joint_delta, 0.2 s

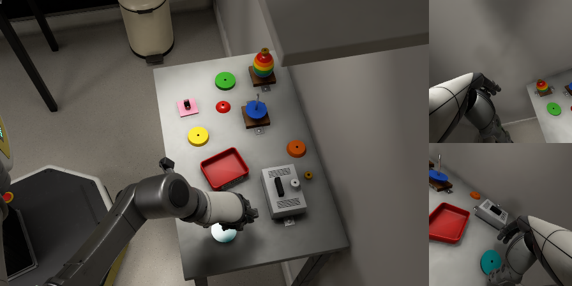R joints 85 113 -97 136 56 -55 77, 503 -495 60, 1 0 -100, 93 -36 1, 66, tips 12 10 134, 26 92 135, 7 92 135, -11 44 71. L joints 107 40 -62 92 77 -97 74, 674 4 313, 0 0 -100, -100 0 0, 104, tips 9 10 133, 25 -112 135, 7 -113 135, -11 -113 131. Torso joints 564. Base. Camera 338 -782 969, 23 45 -87, 88 -47 -1

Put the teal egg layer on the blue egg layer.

R480502487501469515517500t500500500i500499500m500500500r500500500 L500500500500500500500500 B500500500
